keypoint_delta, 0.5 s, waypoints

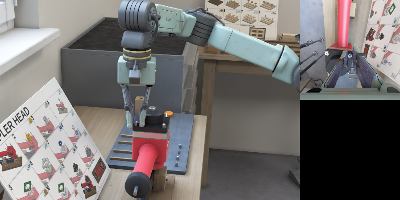R -21 428 1039, 0 100 0, -100 0 4, 14. Base. Camera 628, 1 34 94, 100 -3 0

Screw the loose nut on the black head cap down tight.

R498500501484500494514500507 B500500500
